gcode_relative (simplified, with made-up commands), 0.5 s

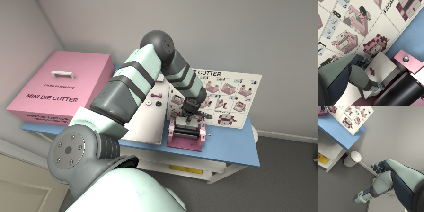R 389 -412 240, 2 -1 -100, 94 34 1, 81, tips 13 -10 103, 18 89 104, 4 90 105, -10 90 102. L 474 198 64, -31 -18 -93, -77 -52 36, 59, tips 13 -3 105, 18 -74 105, 3 -74 105, -11 -75 102. Base. Head 43 55. Camera 106 48 743, 41 39 -82, 69 -73 0

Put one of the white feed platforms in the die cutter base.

T2 G91 G1 X-0.9 Y-0.2 Z-4.0 A0.8 B-0.7 C0.0 S43.9
T2 M100 (thumb) 0.5 6.0 0.1
T2 M100 (index) -0.9 -3.3 0.1
T2 M100 (middle) -0.1 -2.1 0.3
